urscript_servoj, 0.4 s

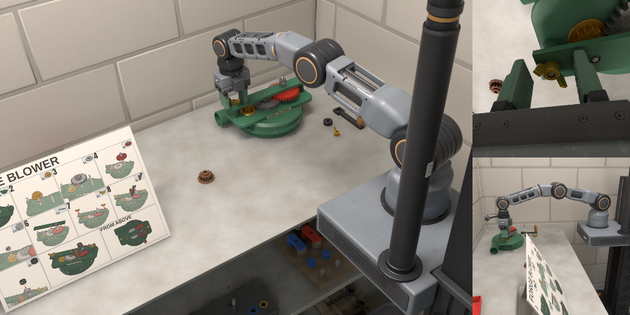R joints -11 67 39 0 74 13, 684 118 128, 0 0 -100, -4 -100 0, 50. Torso joints 583. Base. Camera -552 787 1015, 69 -37 -62, -52 -85 -7
servoj([-0.1883, 1.1764, 0.6737, -0.0032, 1.2945, 0.2310])
rq_move(119)
set_torso([0.583])
set_base([0.000, 0.000, 0.0000])

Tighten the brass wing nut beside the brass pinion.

servoj([-0.1883, 1.1784, 0.6705, -0.0032, 1.2959, 0.2397])
rq_move(228)
set_base([0.000, 0.000, 0.0001])
